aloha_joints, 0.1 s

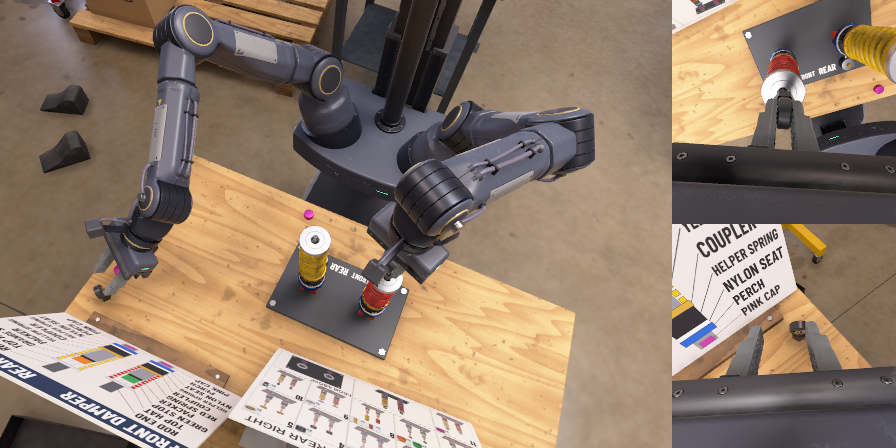R joints 23 45 34 77 -96 52 79, 697 -356 109, 61 -41 -68, -55 -83 1, 42. L joints 2 36 47 58 -42 107 9, 514 138 284, 0 0 -100, -40 -91 0, 13. Torso joints 375. Base. Camera 799 99 916, -45 -11 -89, -39 92 8
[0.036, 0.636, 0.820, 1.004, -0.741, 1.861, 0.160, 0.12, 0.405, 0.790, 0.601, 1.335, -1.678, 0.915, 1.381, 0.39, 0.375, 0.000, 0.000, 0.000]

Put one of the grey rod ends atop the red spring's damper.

[0.036, 0.635, 0.821, 1.003, -0.741, 1.863, 0.159, 0.06, 0.420, 0.861, 0.554, 1.271, -1.764, 0.875, 1.457, 0.39, 0.375, 0.000, 0.000, 0.000]
